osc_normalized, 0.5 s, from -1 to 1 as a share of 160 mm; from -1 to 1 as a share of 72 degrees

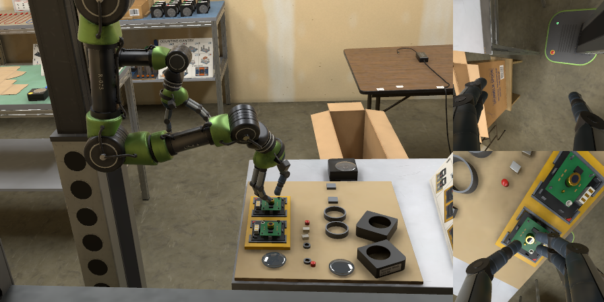R 422 -148 1001, 2 0 -100, -76 -65 -2, 22, tips 0 -20 145, 12 19 147, -12 19 147. L 136 220 1031, 34 0 -94, -94 0 -34, 126, tips 0 75 145, 12 -74 147, -12 -74 147. Base. Camera 489 -1396 1762, -13 88 -45, 99 11 -6

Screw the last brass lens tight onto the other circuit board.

[-0.023, -0.004, 0.018, -0.002, 0.009, 0.389, 0.65, 0.000, 0.000, 0.000, 0.000, 0.000, 0.000, 0.000, 0.000, 0.000, 0.000, 0.000, 0.000, 0.000, 0.000, 0.000, -1.00, 0.000, 0.000, 0.000, 0.000, 0.000, 0.000, 0.000, 0.000, 0.000, 0.000, 0.000, 0.000]
